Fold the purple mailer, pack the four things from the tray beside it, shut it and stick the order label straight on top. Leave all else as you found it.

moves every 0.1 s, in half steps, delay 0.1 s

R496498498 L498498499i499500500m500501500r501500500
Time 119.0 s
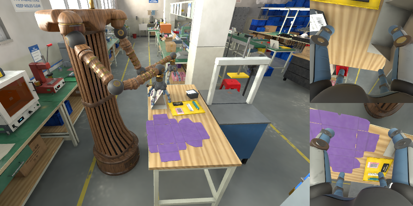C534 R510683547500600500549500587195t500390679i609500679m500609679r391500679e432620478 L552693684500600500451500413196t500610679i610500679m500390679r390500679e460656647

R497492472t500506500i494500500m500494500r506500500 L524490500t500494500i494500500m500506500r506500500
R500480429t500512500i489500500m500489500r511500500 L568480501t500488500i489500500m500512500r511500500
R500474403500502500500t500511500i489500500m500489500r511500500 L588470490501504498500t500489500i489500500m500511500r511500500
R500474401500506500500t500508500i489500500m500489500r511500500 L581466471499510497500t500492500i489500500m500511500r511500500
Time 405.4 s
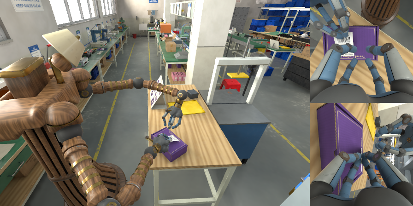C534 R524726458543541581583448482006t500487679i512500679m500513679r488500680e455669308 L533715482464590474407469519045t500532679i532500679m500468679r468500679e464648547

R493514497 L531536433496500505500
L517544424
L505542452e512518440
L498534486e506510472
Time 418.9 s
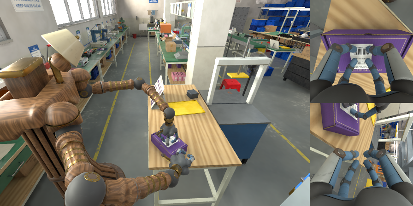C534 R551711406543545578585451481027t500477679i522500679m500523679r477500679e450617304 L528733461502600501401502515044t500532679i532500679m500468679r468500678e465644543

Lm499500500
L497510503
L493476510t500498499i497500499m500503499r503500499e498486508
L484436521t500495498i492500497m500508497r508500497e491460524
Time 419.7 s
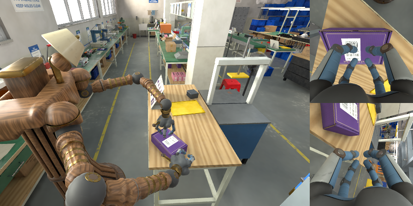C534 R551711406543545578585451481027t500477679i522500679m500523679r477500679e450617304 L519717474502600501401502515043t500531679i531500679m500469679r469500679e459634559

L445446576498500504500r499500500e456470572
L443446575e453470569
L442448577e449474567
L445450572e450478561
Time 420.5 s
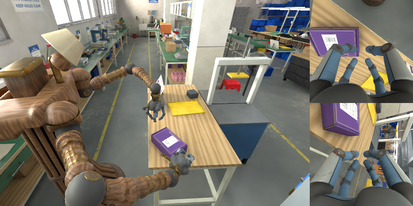C534 R551712406543545578585451481027t500477679i522500679m500523679r477500679e450618304 L503702495501600500401501515044t500532679i532500679m500469679r468500679e443624581

hold
hold
hold
hold
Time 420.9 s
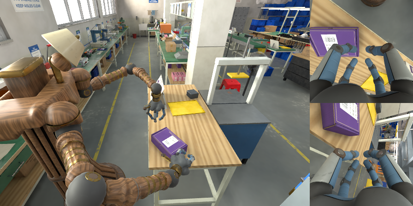C534 R551711406543545578585451481027t500477679i522500679m500523679r477500679e450618304 L503702496500600500401500515044t500532679i532500679m500469679r468500679e443624581

hold
hold
hold
hold
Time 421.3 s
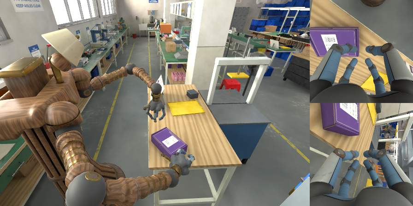C534 R551712406543545578585451481027t500477679i522500679m500523679r477500679e450618304 L503702495500600500401500515044t500532679i532500679m500469679r468500679e443624581

hold
hold
hold
hold
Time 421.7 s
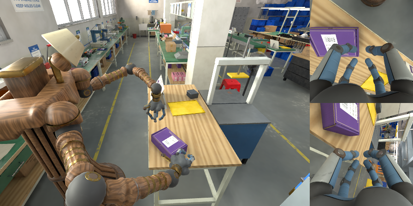C534 R551712406543545578585451481027t500477679i522500679m500523679r477500679e450618304 L503702496500600500401500515044t500532679i532500679m500469679r468500679e443624581

done
